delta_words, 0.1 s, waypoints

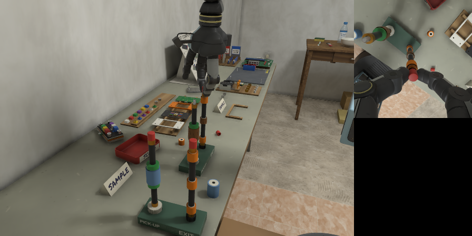R 83 261 753, -2 100 6, -25 -6 97, 8, tips 0 -17 175, 30 106 171, 0 14 177, -30 106 170. Camera 499, 0 43 90, 100 0 0

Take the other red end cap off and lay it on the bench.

R up 8 tipaway 0 close 8t500524488i500492505m500465479r500492505
